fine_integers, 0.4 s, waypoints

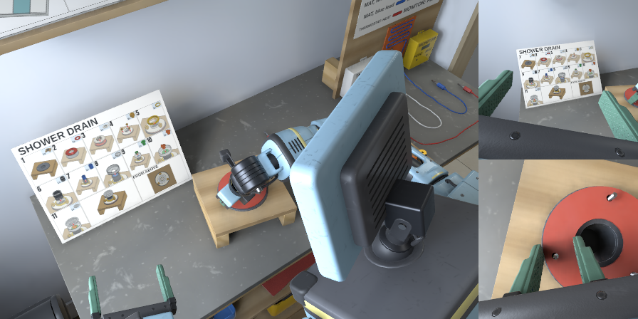R 559 5 941, 43 -5 -90, 7 -99 8, 38. L 414 373 1180, 93 -36 -7, -36 -88 -29, 110. Base. Camera 18 448 1910, 49 -43 -76, -67 -74 -1
55874,518,94085,29964,1284,6787,3821,41394,37284,118020,21383,-7399,21085,11000,0,0,0

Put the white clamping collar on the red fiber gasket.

55870,449,94377,29986,1272,6838,4976,41399,37290,118013,21383,-7396,21084,11000,-2,-10,-1
